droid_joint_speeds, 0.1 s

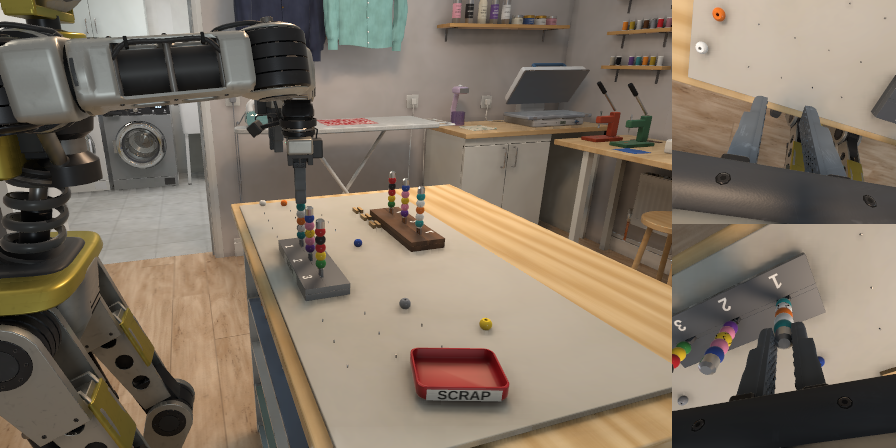R joints 95 -2 -100 79 -83 81 -94, 416 84 957, 0 0 -100, 11 99 0, 15. L joints 100 70 -94 111 -85 94 -129, 396 323 1017, -1 0 -100, 17 -98 0, 30. Torso joints 435. Base. Camera 285 -800 1213, 21 92 -33, 97 -23 0

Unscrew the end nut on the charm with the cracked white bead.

[-0.04, 0.01, 0.06, 0.01, -0.06, 0.05, -2.29, 1.00, 0.00, 0.00, 0.00, 0.00, 0.00, 0.01, 0.00, 0.73, -0.003, 0.000, 0.000, 0.00]
